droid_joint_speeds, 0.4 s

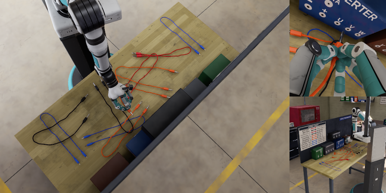R joints -7 54 132 -6 -56 107, 551 87 159, 74 18 -64, 4 -97 -23, 8, tips 0 -11 143, 7 -3 142, 5 8 143, -4 15 145, -12 -9 145. Torso joints 932. Base. Camera 868 15 1351, -27 15 -95, 37 93 4

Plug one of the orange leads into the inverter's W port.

[0.52, 0.37, -0.55, -0.61, 0.13, 0.01, 1.00, 0.000, 0.000, 0.000, 0.000, 0.000, 0.000, 0.000, 0.000, 0.000, 0.000, 0.000, 0.000, 0.000, 0.000, 0.000, 0.000, 0.000, 0.000, 0.000]
